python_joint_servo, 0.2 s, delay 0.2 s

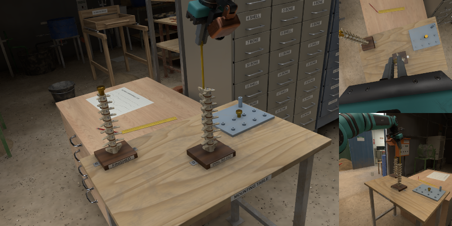R joints -4 13 66 -10 78 -156, 859 12 412, 40 -15 -90, -34 -94 0, 10. Camera 338 740 605, 62 -66 -43, -76 -65 -10
arm.servo_j([-0.063, 0.225, 1.153, -0.177, 1.356, -2.724])
arm.gripper.move(0.010)

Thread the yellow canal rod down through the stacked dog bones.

arm.servo_j([-0.064, 0.200, 1.313, -0.183, 1.225, -2.699])
arm.gripper.move(0.000)
